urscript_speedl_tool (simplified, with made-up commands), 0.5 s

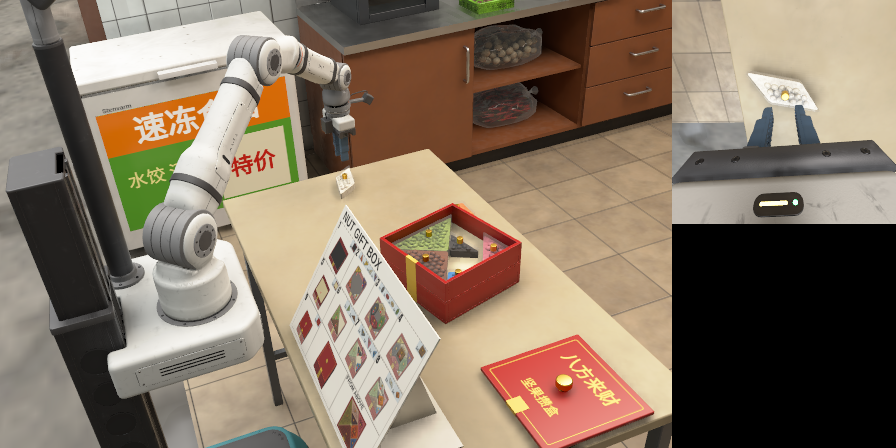R -65 881 1695, -1 100 0, 41 0 -91, 27. Base. Camera 983, -5 55 84, 100 9 0

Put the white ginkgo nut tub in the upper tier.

speedl(in_tool([0.002, 0.002, 0.041, 0.00, 0.02, 0.01]), a=5)
rq_move(191)
set_base([0.000, 0.000, 0.000])
